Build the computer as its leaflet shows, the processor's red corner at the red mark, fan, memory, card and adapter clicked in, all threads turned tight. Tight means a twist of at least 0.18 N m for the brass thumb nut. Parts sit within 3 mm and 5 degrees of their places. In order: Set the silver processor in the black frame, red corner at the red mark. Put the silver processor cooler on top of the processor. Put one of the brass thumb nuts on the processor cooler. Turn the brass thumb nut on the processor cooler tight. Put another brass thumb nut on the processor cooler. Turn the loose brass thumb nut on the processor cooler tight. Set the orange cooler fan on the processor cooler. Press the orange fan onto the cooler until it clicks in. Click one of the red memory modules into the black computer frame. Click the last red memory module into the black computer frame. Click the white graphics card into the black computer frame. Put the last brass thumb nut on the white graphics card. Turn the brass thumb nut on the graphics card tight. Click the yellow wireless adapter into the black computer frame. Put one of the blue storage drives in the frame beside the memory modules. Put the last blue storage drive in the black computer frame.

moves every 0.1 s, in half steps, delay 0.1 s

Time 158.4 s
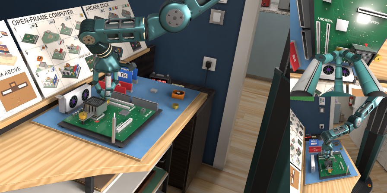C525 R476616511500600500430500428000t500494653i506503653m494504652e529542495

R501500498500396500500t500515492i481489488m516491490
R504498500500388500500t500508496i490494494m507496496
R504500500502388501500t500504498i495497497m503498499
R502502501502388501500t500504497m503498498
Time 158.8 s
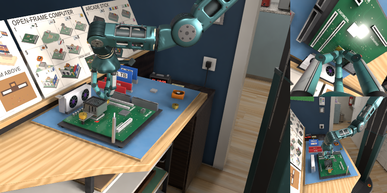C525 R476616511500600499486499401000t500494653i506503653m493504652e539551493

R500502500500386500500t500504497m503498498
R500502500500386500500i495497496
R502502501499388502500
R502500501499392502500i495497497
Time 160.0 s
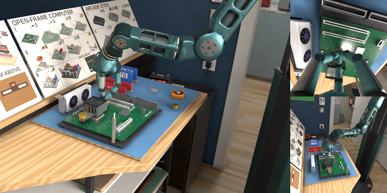C525 R476618511499600500565501424000t500494652i506504652m494504651e553560495

R500528496499616497500
R500528496499616497500
R497528496497614496500t500518491i478487486
R497528496497608496500
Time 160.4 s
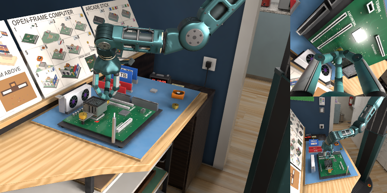C525 R477618512498600500488500401000t500494652i506503652m494504651e540552493

R497524496499598497500
R498510495499562497500i478487485
R498496495499524497500
R500494496
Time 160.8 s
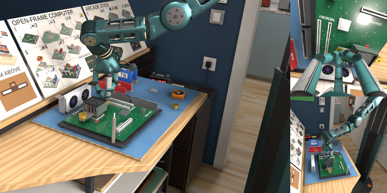C525 R476617511499600500429500429000t500494653i506503653m494504652e527540496

hold
hold
Rt500518489
hold
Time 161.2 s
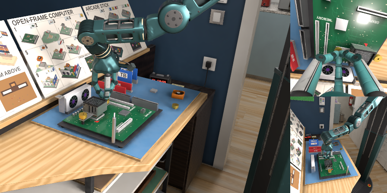C525 R476617511500600500429500429000t500494653i506503653m494504652e527541496

hold
R497502501500468500500
R498500499500434500500t500516491i481489487m516491489
R503500499500418500500t500508495i489494493m508495495
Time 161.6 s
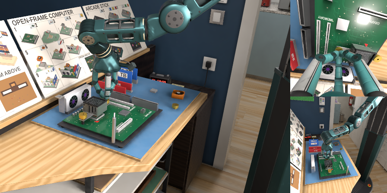C525 R476617511500600500435500424000t500494653i506503653m494504652e529542495

R503498499502418501500t500504497i495497497m503499498
R502500501502418501500t500504497
R500504500500424500500i495497497m503498498
R500520500500452500500t500504498
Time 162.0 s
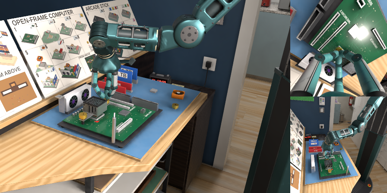C525 R476616511500600500490500401000t500493653i506504653m493504652e540552493

R500532500500488500500
R502528501500530500500
R500528500500562500500t500509495i488493493m510494494
R500528500499576497500t500515491i481489487m518490488
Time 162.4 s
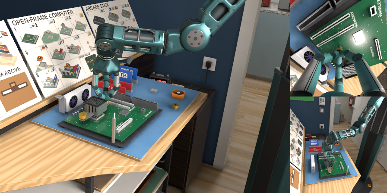C525 R476617511499600500503500400000t500493652i507504652m492504652e542553493

R500526500499576497500t500518490i478487485m520489486
R501510498498550499500
R501496498498520499500
R501492498
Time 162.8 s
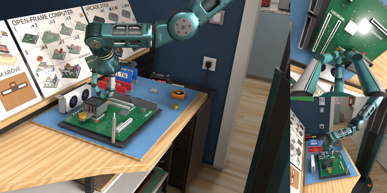C525 R476618511499600501457500410000t500494652i506503652m494504651e533546494

hold
Rt500518490i478487485m519489487
hold
hold
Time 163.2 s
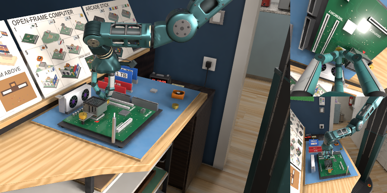C525 R476617511500600500456500410000t500494652i506503653m494504651e534547494

hold
R498502499500468500500
R500500500500436500500t500515491i481489487m516491489
R503500499500424500500t500508496i490494494m508496496
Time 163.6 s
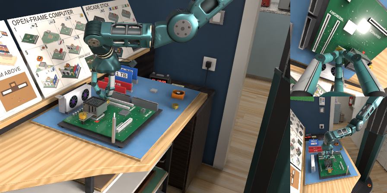C525 R476617511500600500463500407000t500494653i506503653m494504652e535548494

R503502499502428501500t500504498i495497497m502499498
R500518500502454501500t500504498i495497497
R500530500500488500500i495497497m503498498
R500530500497530501500t500507496i491495495m507496496
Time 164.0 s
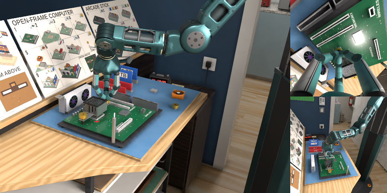C525 R477617511500600501511501401000t500493653i507504653m492504652e543554493

R500530500498562499500t500513493i484491490m514492491
R498528499499576497500t500518490i478487485m520488486
R498526499499576497500
R498510499498550499500
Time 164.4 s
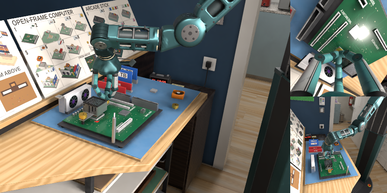C525 R477618511499600501476500403000t500494652i506504652m494504651e536549493

R499496497
R501494498t500518490i478487485
R501494498t500518490
hold
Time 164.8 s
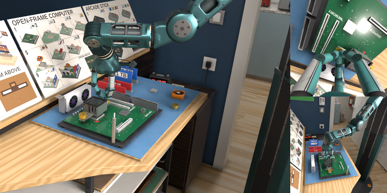C525 R476617511500600500456500410000t500494652i506503652m494504651e534547494

hold
hold
hold
R497502501500468500500
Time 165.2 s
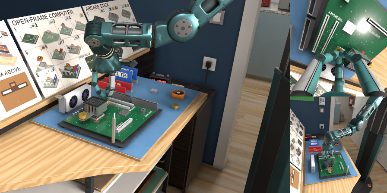C525 R477616511500600500456500410000t500494653i506503653m494504651e534547494

R500500500500436500500t500512494i485491491m512493493
R503500499500424500500t500505498i494496497m504498499
R502502501502428501500t500504498i495497497m503498499
R502516501502454501500m503498498
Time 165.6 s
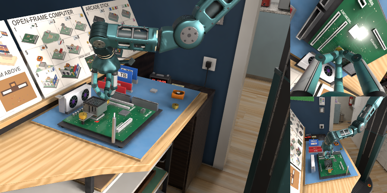C525 R476617511500600500491500400000t500493653i506504653m493504652e540552493

R500530500500488500500t500504497
R500530500500530500500t500507496i491495495m507496496
R498530499498562499500t500513493i483490490m514492491
R498528499498578499500t500518490i478487485m520489486
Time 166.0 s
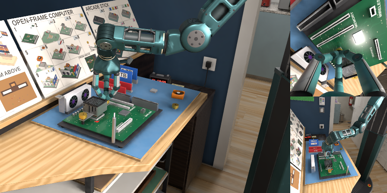C525 R477617511499600501503501400000t500493652i507504652m493504652e542553493

R498526499498576499500
R498510499499548497500t500518490i477487485
R498496499499520497500t500516492i479488487m517490489
R498494499t500512495i485491492m512493493
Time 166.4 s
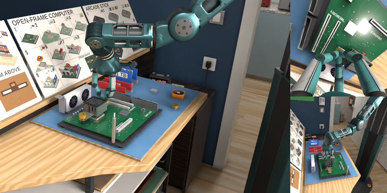C525 R477617511500600500457500410000t500494652i506503652m494504652e533547494

Rt500513493i484491490m513493492
R504496500t500514493i483490489m514492491
R504496500t500515492i482489488m515491490
Rt500516491i481489487m516491489
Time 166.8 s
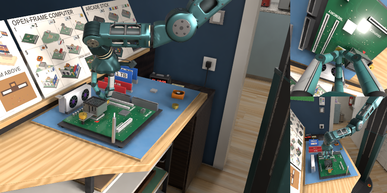C525 R476617511500600500455500411000t500494653i506503653m493504652e533547494

Ri480488486m517490488
Rt500517490i479488485m518490487
R500500500500482500500t500511494i486492491m511494493
R500500500500452500500t500504497i494497497m503498498
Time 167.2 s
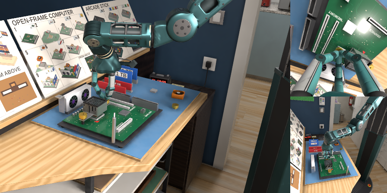C525 R476617511500600500455500411000t500494653i506503653m494504652e533547494

R501500498500432500500
R502500501500424500500i495497497m503498498
R502510501499440502500
R500526500499470502500
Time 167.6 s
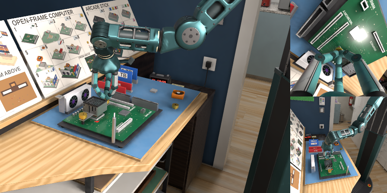C525 R477617511501600500503500400000t500493653i506504654m493504652e543554493

R498530499500510500500t500504498
R498530499500548500500t500507496i491495495m507496496
R498530499498570499500t500513493i483490490m514492491
R498528499499578497500t500518490i478487485m520489486
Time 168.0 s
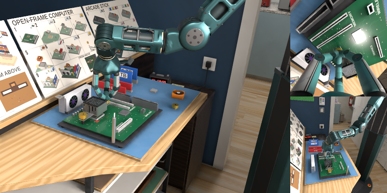C525 R477617511499600500496500400000t500493652i507504652m493504652e540552493

R498518499499562497500
R498502499498532499500
R501494498498512499500
R501494498t500518490i478487485
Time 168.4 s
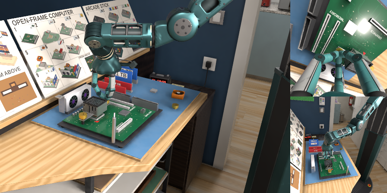C525 R476617511500600500457500410000t500494652i506503652m494504651e533547494

hold
hold
R502498501
hold
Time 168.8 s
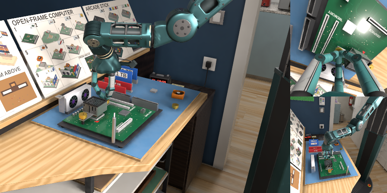C525 R477617511500600500455500411000t500494652i506503653m494504651e533547494

R497500501500494500500
R498500499500468500500
R501500498502440501500t500512494i485491491m512493493
R503500499502424501500t500505498i494496497m504498498
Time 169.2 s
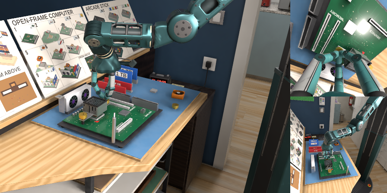C525 R476617511500600500470500405000t500494653i506503653m494504651e538550493

R502502501500426500500t500504498i495497497m503498499
R502518501500454500500m503498498
R499532502500488500500
R500530500500530500500t500507496i491495495m507496496
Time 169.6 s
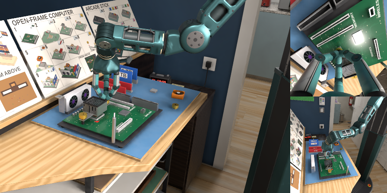C525 R477617511500600500510500401000t500493653i506504653m493504653e544555493

R500530500500562500500t500513493i483490490m514492491
R498528499498578499500t500518490i477487485m520489486
R498526499498576499500
R498510499499548497500
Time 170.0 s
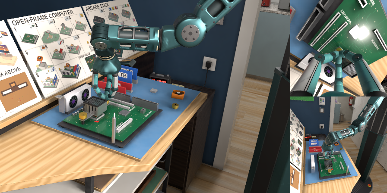C525 R477618511499600501476500403000t500494652i506504652m494504652e537549493

R499496497499520497500t500518490
R499494497
Ri478487484m519489486
R504496500
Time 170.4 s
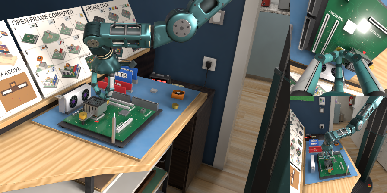C525 R476617511500600500456500410000t500494653i506503653m494504652e533547494

hold
Rt500518490m519489487
Rt500510493i486492489m512493491
Rt500495498i501501497m498501498
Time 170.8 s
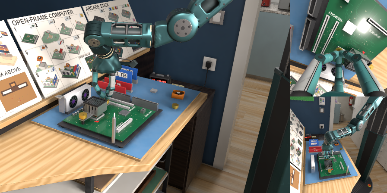C525 R477616511500600500455500411000t500494653i506503653m494504652e533547494

Rt500485500i513507500m488507501
Rt500484500i514508500m487508501
Rt500488501
Rt500496501i506503501m495503501
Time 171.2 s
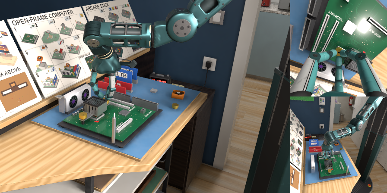C525 R476617511500600500455500411017t500482652i514508652m486508652e533547494

Rt500499500
R498500499500496500500
R500500500500476500500
R502500501500460500500
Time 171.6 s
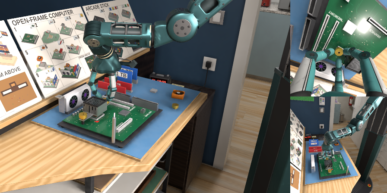C525 R476617511500600500456500410028t500477652i520511653m481511653e534547494

R503502499500468500500
R503506499
R503514499499498502500
R502520501
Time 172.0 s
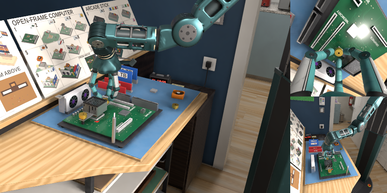C525 R477617511500600500475500403028t500477652i520511653m481511653e538550493

R500518500
R500510500
hold
R500502500
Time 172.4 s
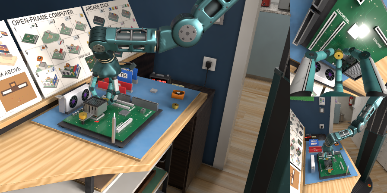C525 R477620511500600500475500403028t500477652i520511653m480511653e538550493

hold
R500500500
hold
hold
hold
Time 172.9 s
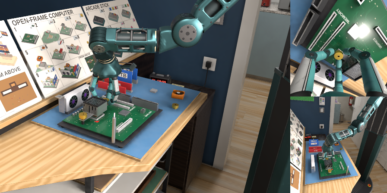C525 R477621511500600500475500403029t500477652i520511653m480511653e538550493

hold
hold
R503498499
hold
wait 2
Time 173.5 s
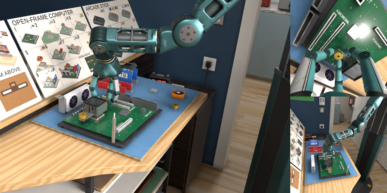C525 R477620511500600500475500403029t500477652i520511653m480512653e538551493

Rt500504501i495497500
hold
R500500500t500505500
Rt500506500i495497500
Rt500506500i499499500
